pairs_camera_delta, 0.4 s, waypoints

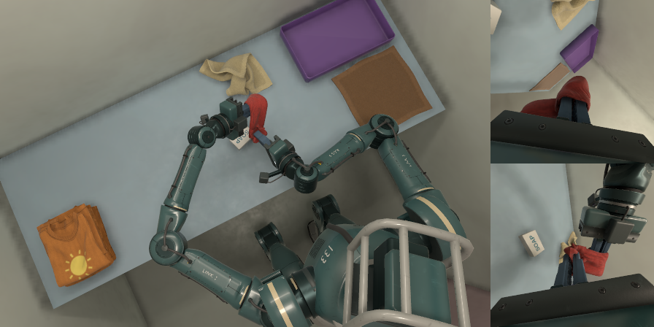R 41 -81 1071, -58 -59 57, -30 -50 -82, 5. L 30 -174 1074, 71 -49 50, -4 -74 -67, 4. Base. Camera 2061, 0 -13 -99

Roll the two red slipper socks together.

R: position x=+2 y=-12 z=+5 rotation rx=+0.1 ry=+0.2 rz=+1.4 grip=-5 | L: position x=+1 y=+0 z=-2 rotation rx=-11.1 ry=+8.4 rz=-6.8 grip=-4 | base forward=+0 left=+0 turn_left=+0.0
